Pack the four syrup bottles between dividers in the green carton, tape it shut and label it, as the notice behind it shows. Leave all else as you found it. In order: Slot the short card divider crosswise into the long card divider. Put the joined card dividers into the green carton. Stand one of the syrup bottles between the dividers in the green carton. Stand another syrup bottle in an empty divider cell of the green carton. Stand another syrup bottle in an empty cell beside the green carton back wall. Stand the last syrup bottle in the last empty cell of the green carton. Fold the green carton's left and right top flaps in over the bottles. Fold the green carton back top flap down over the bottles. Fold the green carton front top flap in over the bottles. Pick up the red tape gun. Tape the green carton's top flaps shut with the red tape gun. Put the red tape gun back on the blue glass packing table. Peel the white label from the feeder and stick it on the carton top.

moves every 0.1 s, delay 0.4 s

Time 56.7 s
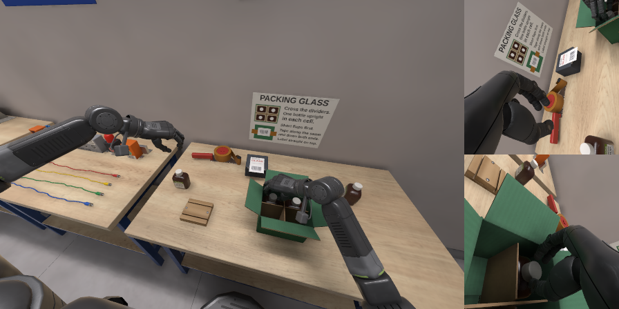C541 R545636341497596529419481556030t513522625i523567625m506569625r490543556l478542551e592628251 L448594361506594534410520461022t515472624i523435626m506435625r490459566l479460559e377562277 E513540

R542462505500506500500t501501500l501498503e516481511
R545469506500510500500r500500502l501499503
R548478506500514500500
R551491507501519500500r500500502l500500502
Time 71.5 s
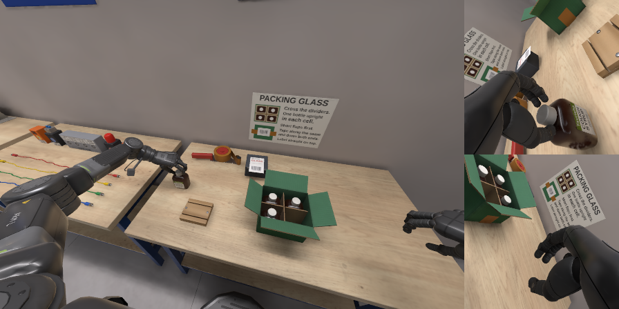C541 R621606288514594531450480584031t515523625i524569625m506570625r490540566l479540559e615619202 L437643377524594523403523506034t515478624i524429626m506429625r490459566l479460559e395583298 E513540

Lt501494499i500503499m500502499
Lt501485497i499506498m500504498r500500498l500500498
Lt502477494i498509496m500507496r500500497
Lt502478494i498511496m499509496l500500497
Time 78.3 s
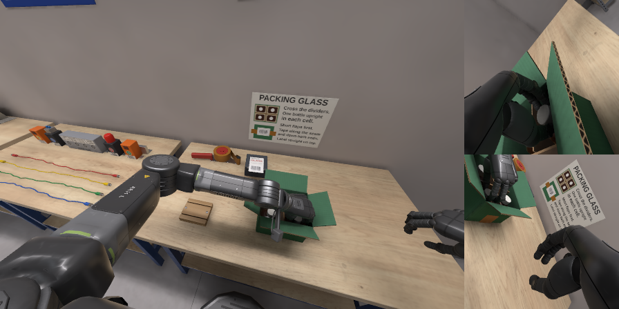C541 R621606288514594531450480584023t515528625i524566625m507566625r490540566l479540559e614619203 L563641318521595523402518511027t515477625i525436625m507435625r490457556l478458551e453586321 E513540

R482524517509481510500t500501500i500498500m500498500r500501500 L472467521498502491500t500499500i499497500r500501502l501502503
R481524518509481510500t500504500i500498500m500498500 L461471529498502488500t500498500r500502506l500501503
R482524518509482509500t501509497i499496499m500496498r500500498l500500498 L458475531498503487500t500498500r500501504l501502505e448475497
R484523517508483509500t502518493i499491497m499491496r500500497 L459479530498503488500e453476494
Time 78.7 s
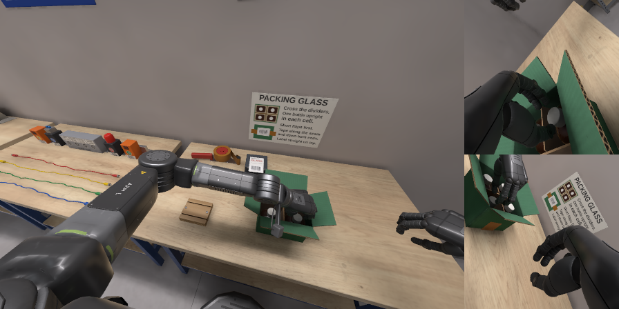C541 R618611292505593537443473577017t515531624i524564625m506564625r490540566l479540559e612621203 L562633319522595523403520511031t515479625i525433625m507432625r490457556l478458551e452583322 E513540

R485522516508483509500t500499500i500501500m500500501r500499500l500499501 L463479529498502488500t500499500r500500502l500500503e457494489
R485522516508483509500t500499501i500501500m500500501r499500500l500499500 L464480528497502488500r500500502l500500502e458524481
R484524517509482509500t499488504i501504502m500505503r500500502l500500502 L460479530497503487500r500500502l500500502e461541475
R484523516508483508500 L462480528498503488500r500500502
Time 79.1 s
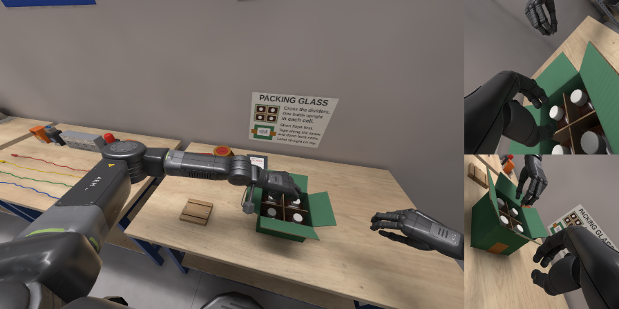C541 R610621299482587546430455556005t516539622i523560624m506560624r490540565l479540558e606627208 L548622330538590520408536514032t515477625i524431626m507431625r490459561l478460556e434575322 E513540

R486520515507486507500m500502501 L469483522499503490500r500500502
R491512510504491505500 L481489512500502494500
R496505504502495503500 L491495505500501497500r500501501
Lr500501501
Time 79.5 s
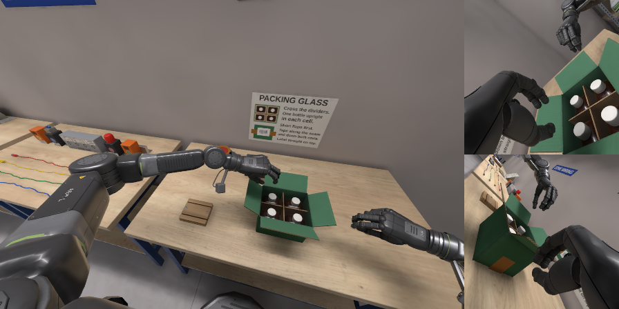C541 R603630306459577548426441532007t516537623i524560625m506559625r490540565l478539559e603629216 L533613341553583516415551515031t515477625i524431626m507430625r490459564l478461559e417580315 E513540

hold
hold
R499499499
hold
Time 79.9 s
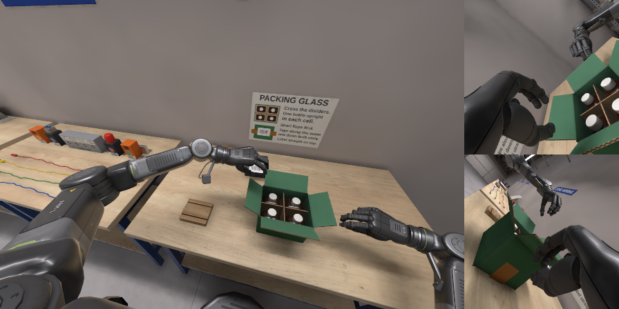C541 R600634309448572547427435520012t515533624i524561625m506561625r490540566l478539560e602630223 L527610346560579514420558516031t515477625i524431626m507430625r490459565l478461559e412587309 E513540

hold
R498499499 L500499499
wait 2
Li500499500m500499500
Lt500506500i500493500m500493500
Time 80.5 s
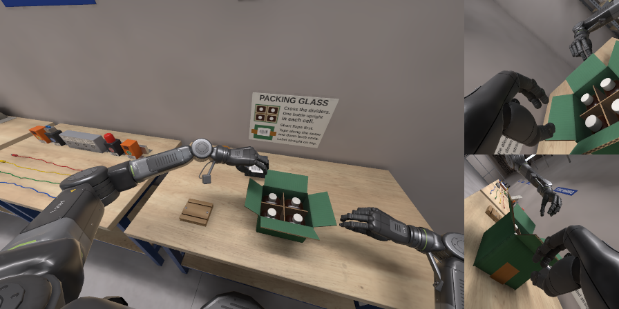C541 R600634309449572547427435520012t515533624i524561625m506561625r490540566l478539560e602630224 L527610346560579514420557516031t515477625i524431626m507430625r490460566l478461559e412588309 E513540

Lt500511500i500488500m500488500
Lt500516500i500484500m500484500
Lt500518500i500483500m500483500
Lt500519500i500482500m500482500
Lt500518499i500483500m500482500
Lt500514498m500486500
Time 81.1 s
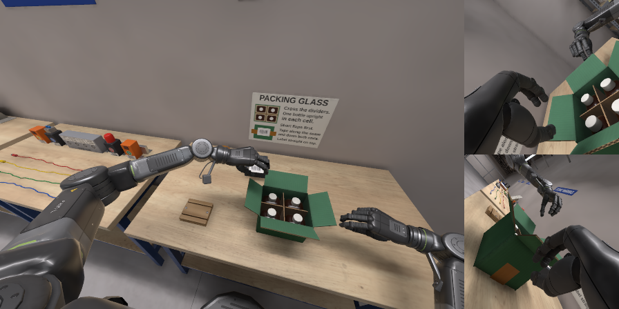C541 R599635309449572547427435520012t515533624i524561625m506561625r490540566l478539560e602630223 L527610346560579514420557516042t515481625i524424626m507424625r490460566l478461559e412588309 E513540

Li500493499
Li500496499
Lt501500500i500500501
L499509500t500497501i500503501m500501500
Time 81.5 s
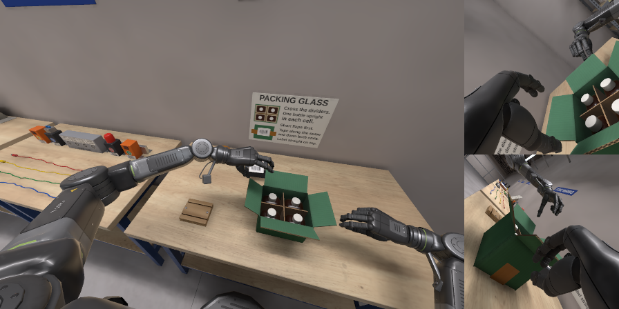C541 R599634309449572547427435520012t515533624i524561625m506561625r490540566l478539560e602630223 L527610346560579514420557516087t515504625i524402626m507402626r490460566l478461559e412588309 E513540

L499524500t500492502i500505502m500504500r500500499l501500499
R491500501501500499500 L499533499t500499500i500499500m500502500r500500501l501500501
R478501503 L499532499i500499500e504517494
R469494505502501499500 L506520498500500501500r500500501
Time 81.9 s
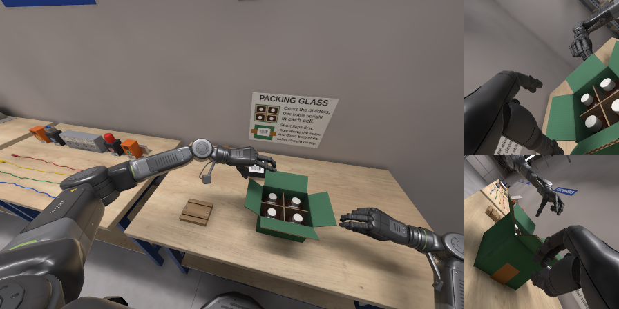C541 R599634309449572547427435520012t515533624i524561625m506561625r490540566l478539560e602630223 L527610346560579514420557516096t515512623i524395624m507394626r490460566l478461559e412588309 E513540

R469481506504501498500 L516506496499501503500
R469474506505500498500 L525491494499502505500
R466477507504500498500 L529481493498502508500
R462485508503501496500m500502500 L533480492497503510500
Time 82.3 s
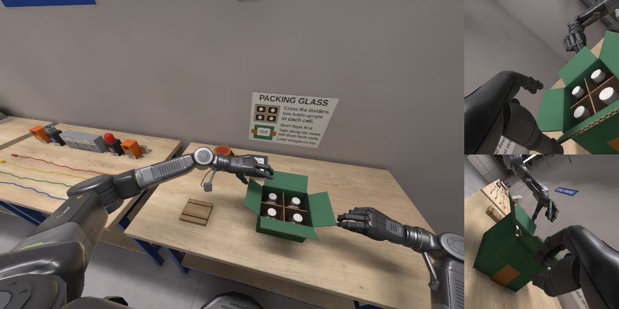C541 R596635310449572547426435520012t515533624i524561625m506561625r490540566l478539560e600631223 L527621346560579514420557516096t515508624i524397625m507397626r490460566l479461560e413594307 E513540

R461493508502502492500m500503501 L536486492497504511500e537468524
R462502507499504487500e486506500 L537496491497504513500t500497501
R464509506496506484500i500503501m500501500 L535504491497505515500t500496501
R469514505495507483500i500506502m500499500 L531512492497505516500
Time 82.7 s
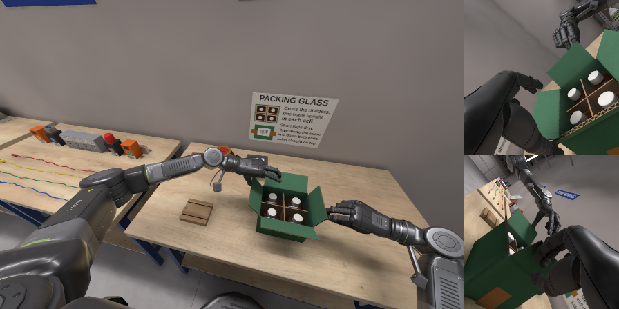C541 R583627312451571551425436517011t515533624i524561625m506559625r490540566l478539560e595634223 L536620344554583511416552517096t515512623i524396625m507397626r490460567l479461560e420589313 E513540

R474517503495507483500i501508502 L526519493498504517500t500494502
R482505498497503488500i501508502 L519524495501502518500t500493502
R490484490500497495500i501504501 L513528497502500518500
R494469478501490500500t502500501i500499500e512495503 L507530498503499517500t500493501
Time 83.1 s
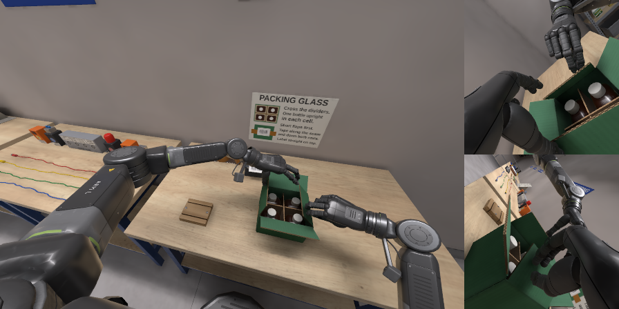C541 R569627316466578553417449522010t515533624i523555624m506562626r490540566l478539560e590636223 L549618341539592504409537520096t515513622i524396625m507397626r490460567l479461560e436578321 E513540

R494465464502485502500e515494498 L502529499503499515500
R492472453502481502500e514495488 L498520500503499510500
R490482447502478502500i500499500e511496479 L496512500
R491501453502480502500e502499472 Lt501498501m499501500
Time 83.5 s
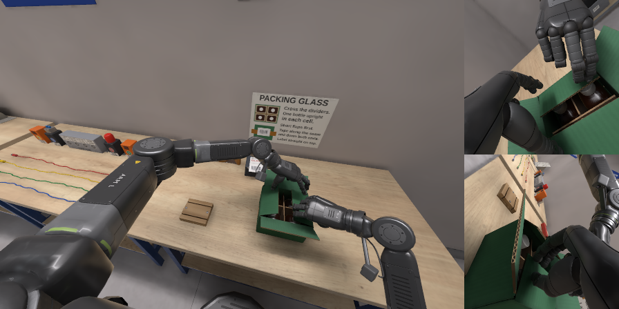C541 R562629315482584551410465527014t515533624i524563626m506561626r490540566l478539560e590636223 L557628339515599502404514523096t515510624i524396625m507397626r490460567l479461560e455573324 E513540

R493524466502484502500
R496536482501490502500
R498536494 Lt502501499m499502501
R500524501 L497504501500500501500t502502499
